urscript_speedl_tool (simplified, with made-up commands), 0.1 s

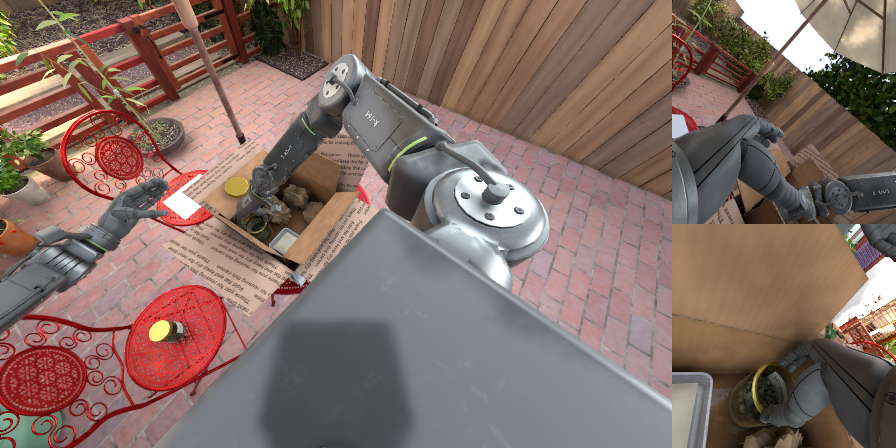R -259 623 360, 0 100 0, -96 0 -28, 54, tips 13 6 104, 20 72 105, 6 73 105, -8 36 47, -18 35 43. L -385 400 296, 90 6 43, 43 -4 -90, 81, tips 13 10 103, 18 -89 104, 3 -89 105, -11 -90 102, -23 -88 86. Camera 1431, 0 87 49, 100 0 0

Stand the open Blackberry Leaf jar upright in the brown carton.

right: speedl(in_tool([0.000, 0.000, 0.000, 0.00, 0.00, 0.00]), a=5)
right: rq_move(130)
right: set_thumb([-0.009, -0.062, 0.045])
right: set_index([0.005, 0.039, 0.010])
right: set_middle([0.002, 0.035, 0.015])
right: set_ring([0.000, 0.000, 0.000])
right: set_little([0.000, 0.000, 0.000])
left: speedl(in_tool([0.000, 0.000, 0.000, 0.00, 0.00, 0.00]), a=5)
left: rq_move(0)
left: set_thumb([0.000, 0.000, 0.000])
left: set_index([0.000, 0.000, 0.000])
left: set_middle([0.000, 0.000, 0.000])
left: set_ring([0.000, 0.000, 0.000])
left: set_little([0.000, 0.000, 0.000])
